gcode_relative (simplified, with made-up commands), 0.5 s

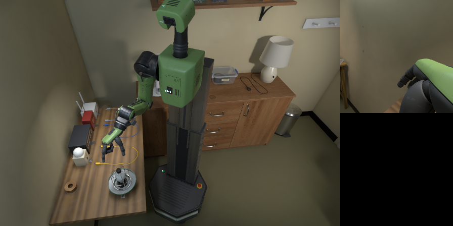R 425 -183 291, 44 32 -84, 82 -53 23, 58, tips 15 -3 125, 15 97 125, 7 43 74, -10 40 66. Base. Camera 832 308 1120, -66 -31 -68, -42 91 0

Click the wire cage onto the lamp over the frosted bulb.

M2
